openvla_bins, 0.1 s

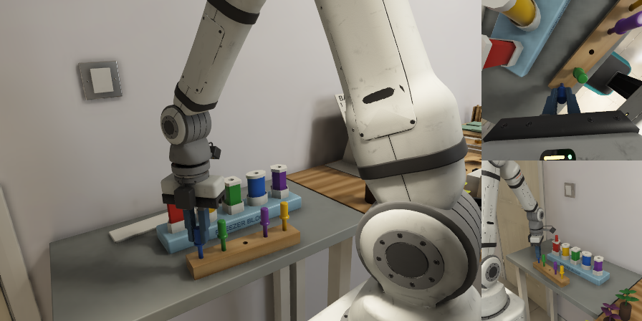R -83 146 635, 6 95 31, 95 5 -32, 16. Base. Camera 409, -6 -95 -31

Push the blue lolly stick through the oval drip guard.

127 119 125 128 128 128 21 128 128 128
